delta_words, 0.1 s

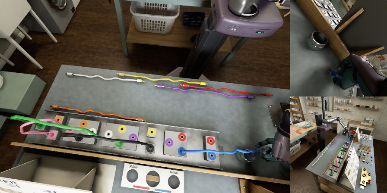R 495 602 21, -21 98 -1, 5 0 -100, 13, tips 15 27 125, 15 67 125, 6 44 74, -10 40 66, -22 39 60. Base. Camera 1506, 1 91 42, 100 -1 0

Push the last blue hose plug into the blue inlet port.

R down 5 tipaway 0 open 1t500500500i500500501m500500501r500500500l500500500
